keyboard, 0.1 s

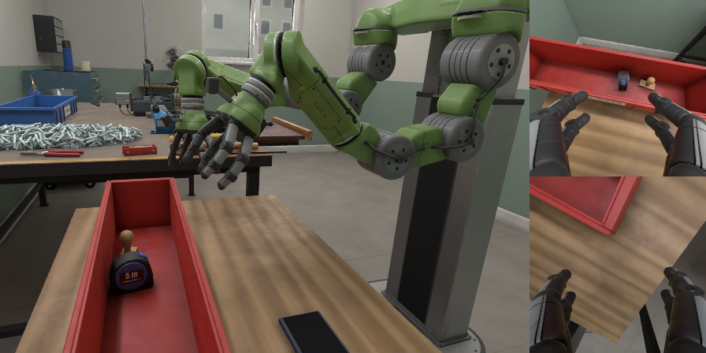R -180 254 923, 2 99 -12, -74 9 66, 126, tips 18 -74 147, 18 74 147, -18 74 147, -18 -74 147. L -98 172 613, -53 80 -29, -48 -1 88, 85, tips 18 50 147, 18 -50 146, -18 -50 146, -18 50 146. Camera 1047, 1 28 96, 100 -4 0

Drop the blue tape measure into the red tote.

L> d1
